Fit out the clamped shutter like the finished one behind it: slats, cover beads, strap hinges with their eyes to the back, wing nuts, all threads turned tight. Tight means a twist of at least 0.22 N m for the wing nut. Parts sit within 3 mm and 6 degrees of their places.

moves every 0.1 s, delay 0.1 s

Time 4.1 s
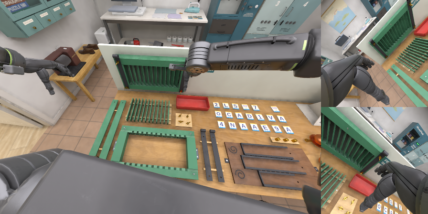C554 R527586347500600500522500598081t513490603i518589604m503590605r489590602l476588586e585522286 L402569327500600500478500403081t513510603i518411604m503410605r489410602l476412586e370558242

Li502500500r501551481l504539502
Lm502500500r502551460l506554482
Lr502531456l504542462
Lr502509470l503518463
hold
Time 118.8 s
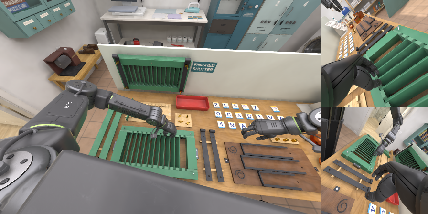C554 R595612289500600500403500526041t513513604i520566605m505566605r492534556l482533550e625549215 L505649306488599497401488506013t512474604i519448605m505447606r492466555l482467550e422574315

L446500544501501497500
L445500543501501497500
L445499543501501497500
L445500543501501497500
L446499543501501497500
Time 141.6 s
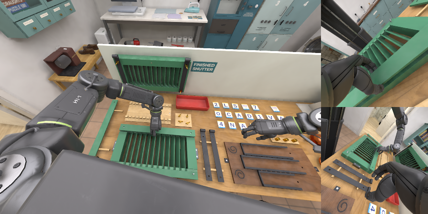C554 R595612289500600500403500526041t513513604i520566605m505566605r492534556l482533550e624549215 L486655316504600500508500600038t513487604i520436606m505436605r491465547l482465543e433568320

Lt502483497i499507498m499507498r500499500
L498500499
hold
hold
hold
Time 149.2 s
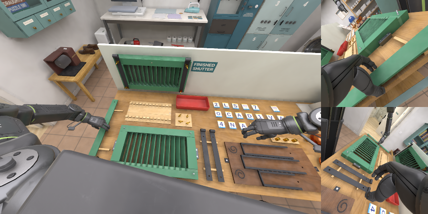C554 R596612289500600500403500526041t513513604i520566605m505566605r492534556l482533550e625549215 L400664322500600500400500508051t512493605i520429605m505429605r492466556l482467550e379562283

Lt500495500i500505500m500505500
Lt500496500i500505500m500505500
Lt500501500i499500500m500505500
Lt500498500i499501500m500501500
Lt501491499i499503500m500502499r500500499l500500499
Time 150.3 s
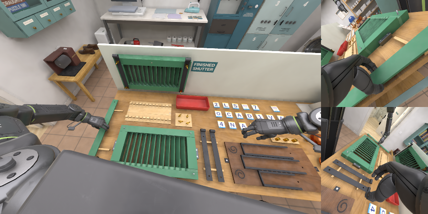C554 R596612289500600500403500526041t513513604i520566605m505566605r492534556l482533550e625549215 L400664322500600500400500508038t513486604i520436605m506435605r492466552l483467547e379562282

L500498499
L500489499r500500498l500500498
L500478499
L501462498501501500500
L505451496501503500500r500499498l500499498
L516457488501509500500
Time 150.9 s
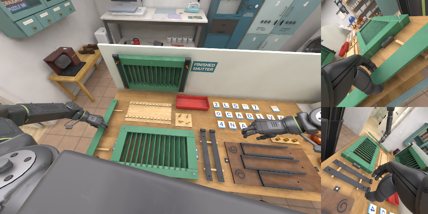C554 R596612289500600500403500526041t513513604i520566605m505566605r492534556l482533550e625549215 L400658321500600500400500509038t513486604i520436605m506435605r492467550l482467545e377558279

L528472479500515500500
L537487474500520499500
L541495471500522499500
L542498470500523499500r500499499l500499500
L542499469500523499500
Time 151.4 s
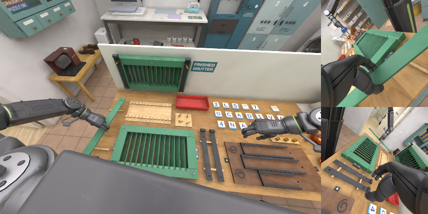C554 R596612290500600500403500526041t513513604i520566605m505566605r492534556l482533550e625549215 L412646314500600501405500530038t513486604i520436605m506435605r492466548l482466543e373553271

L541499469500523499500
L541499469500523499500
L541499470500523499500
L542500470500523499500
L542500470500523499500
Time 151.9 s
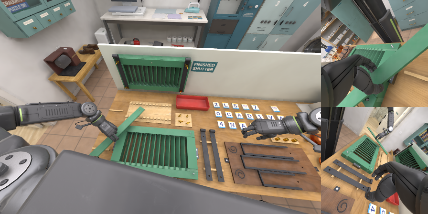C554 R596612289500600500403500526041t513513604i520566605m505566605r492534556l482533550e625549215 L430646301501600501421500561038t513486604i520436605m506435605r492465547l482465543e375555275

L541499470500523499500
L541499470500523499500
L541499469500523499500
L541499469500523499500e527514536
L541499469500522499500
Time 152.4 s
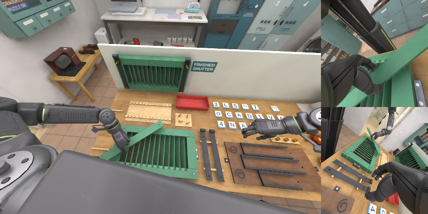C554 R596612289500600500403500526041t513513604i520566605m505566605r492534556l482533550e625549215 L448646288502600501447501585038t513486604i520436605m506435605r492465547l482465543e381561287

L541499470500522499500
L541499470500523499500
L541499470500523499500
L541499470500523499500
L541499470500522499500
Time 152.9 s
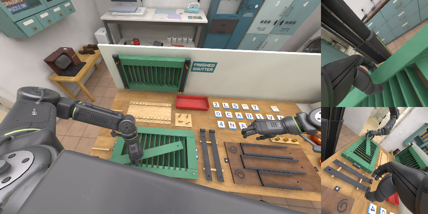C554 R596612289500600500403500526041t513513604i520566605m505566605r492534556l482533550e625549215 L466647275503600500479501598038t513486604i520436605m506435605r492465547l482465543e398569303

L539501471501521499500e562521526
L529508478500516499500e550518517
L518515486500510499500e533515508
L507513493
L501507497
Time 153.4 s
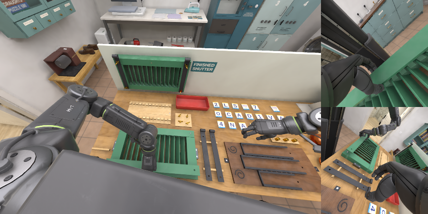C554 R595612289500600500403500526041t513513604i520566605m505566605r492534556l482533550e624549215 L481649264503600499507500600038t513486604i520436605m506435605r492465547l482465543e420578313

hold
hold
hold
hold
hold
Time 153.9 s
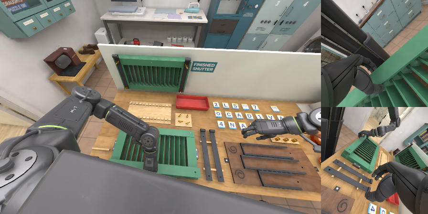C554 R595612289500600500403500526041t513513604i520566605m505566605r492534556l482533550e624549215 L482651264504600499508501600038t513486604i520436605m506435605r492465547l482465543e422580313

L498500499
L497500499
hold
hold
hold
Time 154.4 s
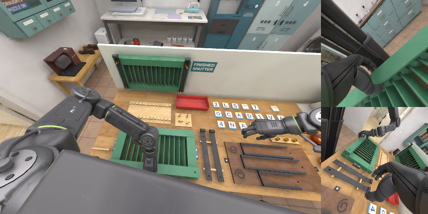C554 R595612289500600500403500526041t513513604i520566605m505566605r492534556l482533550e624549215 L481651264504600499508501600038t513486604i520436605m506435605r492465547l482465543e422580313

L499502499
L498504499
L498507499500500501500
L498508500
L499506500
L499504499
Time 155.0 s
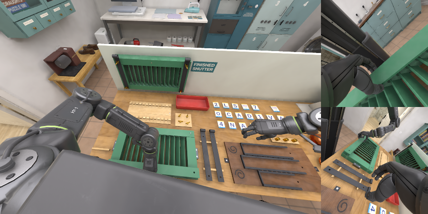C554 R595612289500600500403500526041t513513604i520566605m505566605r492534556l482533550e624549215 L481654264503600499508501600038t513486604i520436605m506435605r492465547l482465543e422581312

hold
L499501497
L499501497
L499501496
L499501496
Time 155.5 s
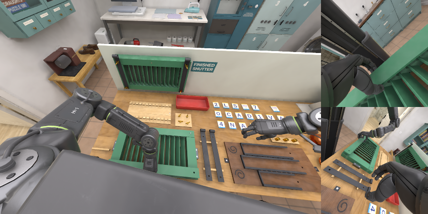C554 R595612289500600500403500526041t513513604i520566605m505566605r492534556l482533550e624549215 L481654263503600499508501600038t513487604i520436605m506436605r492465547l482465543e422581312

L498501495
hold
hold
L499500499
L499500500
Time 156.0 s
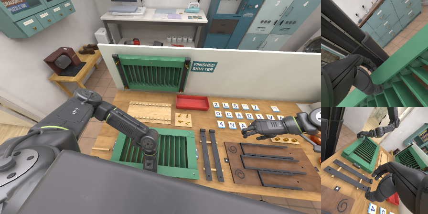C554 R595612289500600500403500526041t513513604i520566605m505566605r492534556l482533550e624549215 L481654262503600499508501600038t513487604i520436605m506436605r492465547l482465543e422582312

hold
hold
hold
L499503500501500499500
L499507500
L499509500
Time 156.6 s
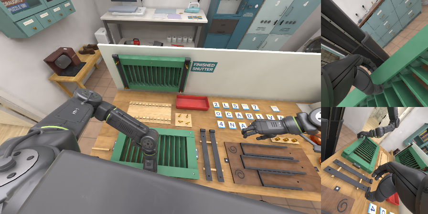C554 R595612289500600500403500526041t513513604i520566605m505566605r492534556l482533550e624549215 L481655262503600499508500600038t513487604i520436605m506436605r492465547l482465543e422582312

L499509499
L499507499
hold
hold
hold
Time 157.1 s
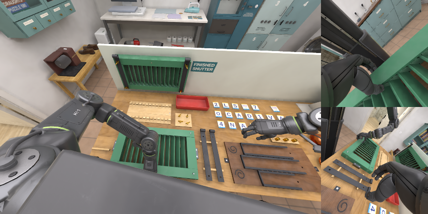C554 R595612289500600500403500526041t513513604i520566605m505566605r492534556l482533550e624549215 L481658263503600500508500600038t513487604i520436605m506436605r492465547l482465543e423584311

Lt502488499i500506499m499505499r500499500
Lt501496500i500502500m500502500
Lt500501500i500499500m500499500r500501500
Lt500501500i500499500m500499500r500501500
Lt500502500i500498500m500498500
Lt500502500i500497500m500497500
Lt500505500i500493500m500494500r500500501l500501501
Ll500501503
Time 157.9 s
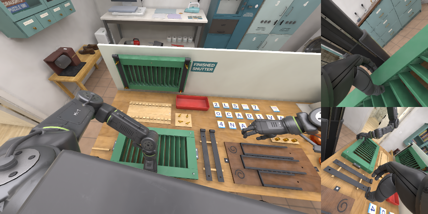C554 R595612289500600500403500526041t513513604i520566605m505566605r492534556l482533550e624549215 L481658262503600500508500600045t513490604i520433606m506433605r492465547l482465543e423584311

Lt500503500r500501505
Lm500498500r500501504l501502503
Ll501501504
Lr500500502
L499498500
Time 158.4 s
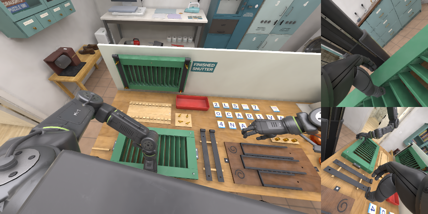C554 R595612289500600500403500526041t513513604i520566605m505566605r492534556l482533550e624549215 L481658262503600500508500600053t513494604i520428605m506428605r492466552l482467548e423584311

L499489500r500500502
L499478499l500500501
L499471499r500500502
L499470499
L499479499
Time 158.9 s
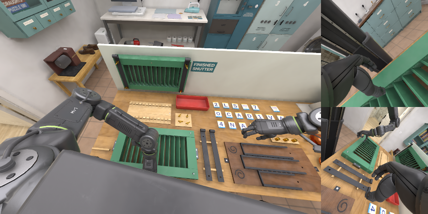C554 R595612289500600500403500526041t513513604i520566605m505566605r492534556l482533550e624549215 L481651263504600500508500600053t513494604i520428605m506428605r492466555l482467550e422581312

hold
hold
hold
hold
B499504503
B497517513
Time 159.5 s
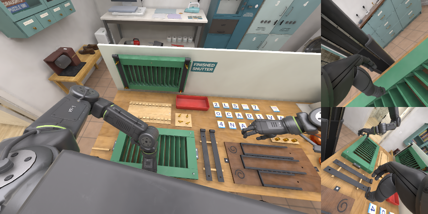C554 R595612289500600500403500526041t513513604i520566605m505566605r492534556l482533550e624549215 L481647262503600500508500600053t513494604i520428605m506428605r492466555l482467550e421578313

B494532524
B491543532
B490544534
B492537529
B496522517
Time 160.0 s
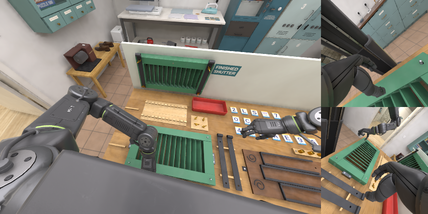C554 R595611289501600500403501526041t513513604i520566605m505566605r492534556l482533550e628549213 L481647262504600500508500600053t513494604i520428605m506428605r492466555l482467550e425578313

hold
hold
hold
hold
hold
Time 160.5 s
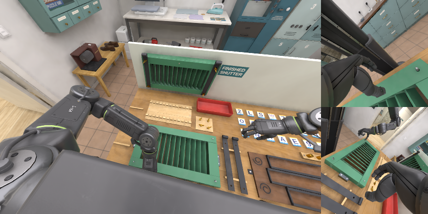C554 R595613289499600500403499526041t513513604i520566605m505566605r492534556l482533550e622549215 L480647263503600500508500600053t513494604i520428605m506428605r492466555l482467550e419578313

hold
hold
hold
hold
hold
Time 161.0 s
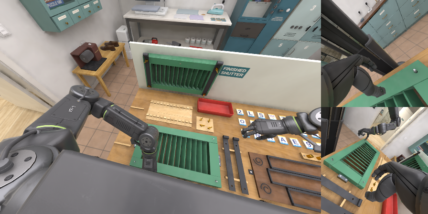C554 R595612289500600500403500526041t513513604i520566605m505566605r492534556l482533550e624549215 L481647262503600500508500600053t513494604i520428605m506428605r492466555l482467550e421578313

hold
hold
R497512495500499500500 L496486501500498500500
R497528490 L494474504500495500500
R496545485500498500500 L487468509500489500500
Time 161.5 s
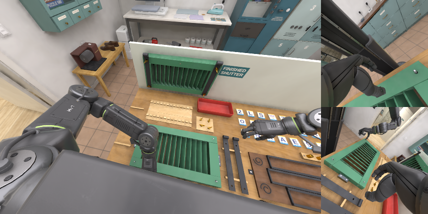C554 R595614289500600500403500525041t513513604i520566605m505566605r492534556l482533550e625549215 L481645263503600500507500600053t513494604i520428605m506428605r492466555l482467550e420578313

R495554482501497500500 L479471514500484500500
R494560480501497500500 L474478518500479500500
R493562479501497501500 L471485519500478500500
R494563481 L471490520499477500500
R496562485500498500500 L472491520499477501500
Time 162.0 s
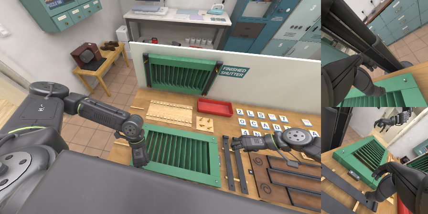C554 R593639281498600500402498522041t513513604i520566605m505566605r492534556l482533550e625552218 L472634270504600501480500598053t513494604i520428605m506428605r492466555l482467550e402568307

R498554491 L472492520499477501500
R499544496 L473492520500477501500
R499527498 L472492520500478500500
L472492519500478500500
L472492519500478501500
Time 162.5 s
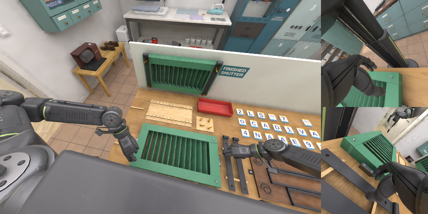C554 R593659278498600500402498520041t513513604i520566605m505566605r492534556l482533550e624559229 L460631279503600501448501585053t513494604i520428605m506428605r492466555l482467550e383560290

L472492519500477501500
L472492520500477501500
L473492520500477500500
L473492520500478500500
L473492520500478501500
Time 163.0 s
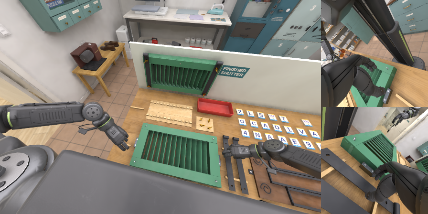C554 R593659278499600500402499520041t513513604i520566605m505566605r492534556l482533550e624559230 L448627288502600501422501563053t513494604i520428605m506428605r492466555l482467550e373553273

L472492520500478501500
L472492519500478501500
L473492519500477500500
L473492520500477500500e495496474
L473492520500477500500e496498476
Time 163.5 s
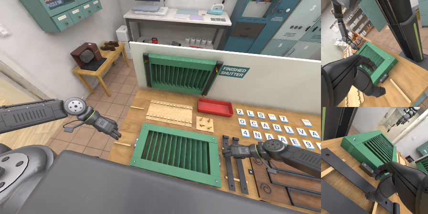C554 R593659278499600500402499520041t513513604i520566605m505566605r492534556l482533550e624559230 L436624297501600501406501533053t513494604i520428605m506428605r492466555l482467550e370548259

L472492520500478501500e498498479
L472492519500478501500e498498480
L473492519500478500500
L473492519500477500500
L473492519500477500500
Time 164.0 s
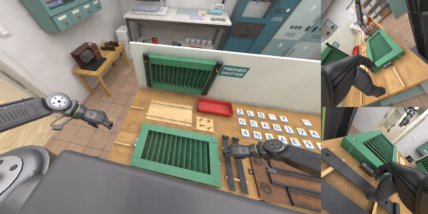C554 R593659278499600500402499520041t513513604i520566605m505566605r492534556l482533550e624559230 L424620306501600501400501499053t513494604i520428605m506428605r492466555l482467550e369547249

L473491519500477501500
L474492519500479501500
L482494513500485501500
L491497506
hold
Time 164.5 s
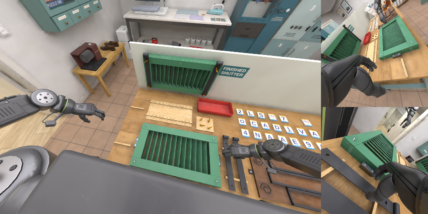C554 R593659278499600500402499520041t513513604i520566605m505566605r492534556l482533550e624559230 L414617314500600500405500470053t513494604i520428605m506428605r492466555l482467550e369546245

hold
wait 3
R501500499 L501500498
hold
hold
hold
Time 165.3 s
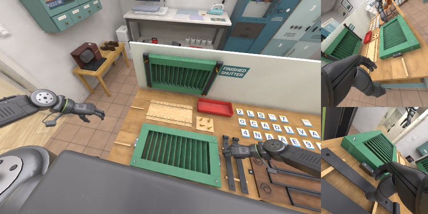C554 R593659278499600500402499520041t513513604i520566605m505566605r492534556l482533550e624559230 L414617314499600500405500469053t513494604i520428605m506428605r492466555l482467550e369546244

R501505498
R502512498 L500499499
R502516497
R501515498e498511503
R500510498
hold
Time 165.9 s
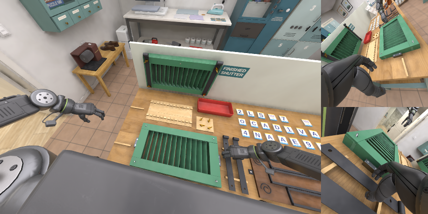C554 R594664278499600500402499520041t513513604i520566605m505566605r492534556l482533550e624562232 L414617314499600500405500469053t513494604i520428605m506428605r492466555l482467550e369546244

hold
hold
Rt500503500i500498500m500497500
Rt500509500i500492500m500491500
Rt500503500i500496500m500497500
Rt500508499i500497500m500497499r500500499
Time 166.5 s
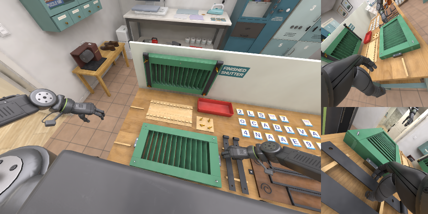C554 R594665278499600500402499520036t513515604i520564605m505563605r492534556l482533550e624563232 L414617314499600500405500469053t513494604i520428605m506428605r492466555l482467550e369546244

Rt501515497i499494499m500494498r500500497l500500498
R500500499t502525492i499488497m499488495
Rt502524492i499488497m499487496
Rt502524492i499487497m499486496r500500498l501500498
Rt502523492m500487496r500500498
Rr500500498l501500498
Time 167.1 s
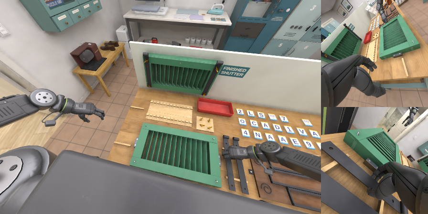C554 R594665278499600500402499520025t513522604i519559605m505559605r492534552l483533547e623563232 L414617314500600500405500469053t513494604i520428605m506428605r492466555l482467550e369546244

R500498499r500500498l500500498
R500490499
R500478499r500500498l500500498
R499462499
R495450500
R479454503t502524491r500501498l500501499
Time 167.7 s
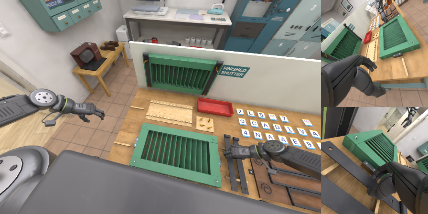C554 R593659278499600500402499520025t513522604i519559605m505559605r492533549l482533544e624559228 L414617314499600500405500469053t513494604i520428605m506428605r492466555l482467550e369546244

R460467508
R445483511500500501500
R438492513e498503529
R435498513e496505539
R434499513r499501499l500501499
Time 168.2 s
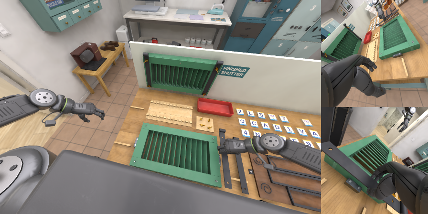C554 R577646282499600500402499520025t513522604i520559605m505559605r492534548l482534543e625556227 L414617314499600500405500469053t513494604i520428605m506428605r492466555l482467550e369546244

R434499512e491510545
R434498512e487512548
R434498512
R434499512
R434499512
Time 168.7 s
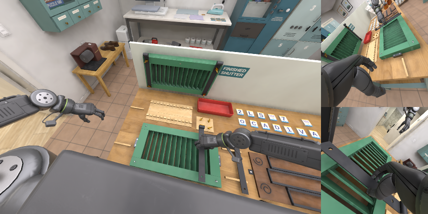C554 R549646288499600500402499520025t513522604i520559605m505559605r491535547l482535542e620561248 L414617314499600500405500469053t513494604i520428605m506428605r492466555l482467550e369546244

R434499512
R435499512
R435499512
R435499513
R435499513
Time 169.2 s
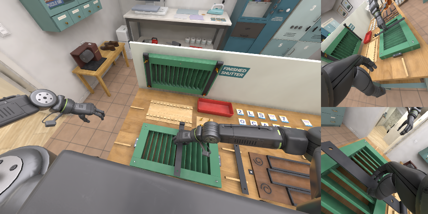C554 R520646293499600500402499520025t513522604i520559605m505559605r491535547l482535542e607571267 L414617314499600500405500469053t513494604i520428605m506428605r492466555l482467550e369546244

R435499513
R435499513e447520532
R435499512
R435499512
R436499512
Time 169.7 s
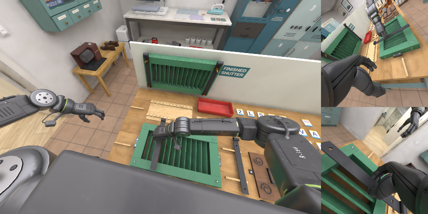C554 R492646299499600500402499520025t513522604i520559605m505559605r491535547l482535542e586581282 L414617314499600500405500469053t513494604i520428605m506428605r492466555l482467550e369546244

R440500512
R458509508
R477518504
R493517501
hold
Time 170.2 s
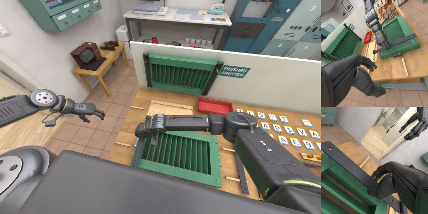C554 R470649304499600500402499520025t513522604i520559605m505559605r491535547l482535542e565587288 L414617314500600500405500469053t513494604i520428605m506428605r492466555l482467550e370546244

hold
hold
hold
R501504498
R502508498500500501500
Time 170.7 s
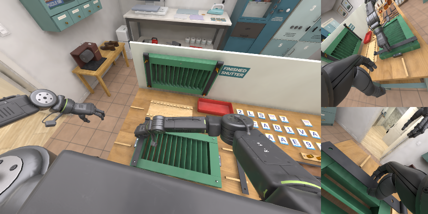C554 R469652304498600500402498520025t513522604i520559605m505559605r491535547l482535542e564588287 L414617314500600500405500469053t513494604i520428605m506428605r492466555l482467550e369546244

R502508498
hold
R501501499
R500501499
R499501499
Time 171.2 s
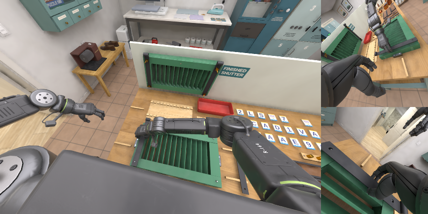C554 R470654304497600500402497520025t513522604i520559605m505559605r491535547l482535542e564590286 L414617314500600500405500469053t513494604i520428605m506428605r492466555l482467550e369546244

R498501500
R498500500
R498499499
hold
R501499498
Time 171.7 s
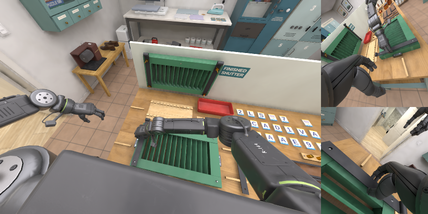C554 R469655304498600500402498520025t513522604i520559605m505559605r491535547l482535542e563590286 L414617314500600500405500469053t513494604i520428605m506428605r492466555l482467550e369546244

hold
hold
hold
hold
hold
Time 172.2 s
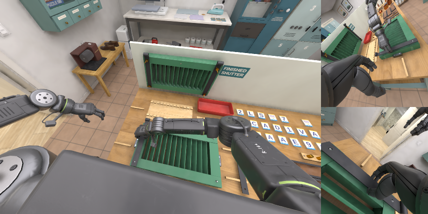C554 R469655304498600500402498520025t513522604i520559605m505559605r491535547l482535542e563590286 L414617314500600500405500469053t513494604i520428605m506428605r492466555l482467550e370546244

hold
R501498499
hold
hold
R502500499501500500500
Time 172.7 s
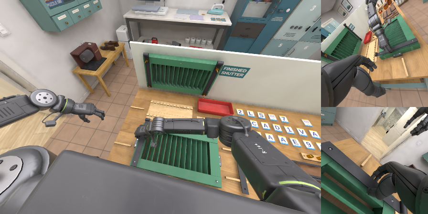C554 R469655304498600500402498520025t513522604i520559605m505559605r491535547l482535542e563590286 L414617314500600500405500469053t513494604i520428605m506428605r492466555l482467550e370546244

hold
R501501498
R500500498501500500500
hold
hold
